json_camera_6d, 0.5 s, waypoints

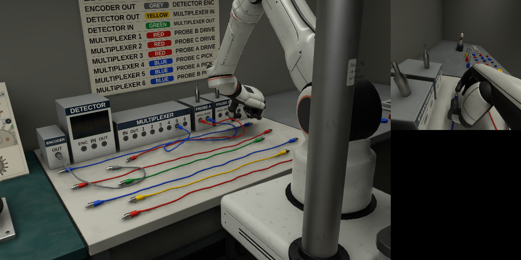R 191 -50 1423, -3 68 74, 93 -25 27, 10, tips 24 44 154, 25 89 157, 9 62 105, -14 57 94, -30 55 85. Base. Camera 482, -4 -94 -34
{"arm": {"position": [0.191, -0.050, 1.423], "rotation": [-0.363, -0.694, 0.622, 0.931, -0.246, 0.269], "gripper": 0.010, "thumb": [0.024, 0.044, 0.154], "index": [0.025, 0.089, 0.157], "middle": [0.009, 0.062, 0.105], "ring": [-0.014, 0.057, 0.094], "little": [-0.030, 0.055, 0.085]}, "base": [0.000, 0.000, 0.000]}

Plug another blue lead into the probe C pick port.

{"arm": {"position": [0.194, -0.043, 1.403], "rotation": [0.105, -0.693, 0.713, 0.989, -0.002, -0.148], "gripper": 0.009, "thumb": [0.024, 0.044, 0.155], "index": [0.025, 0.089, 0.156], "middle": [0.009, 0.062, 0.105], "ring": [-0.014, 0.057, 0.093], "little": [-0.030, 0.055, 0.085]}, "base": [0.000, 0.000, 0.000]}
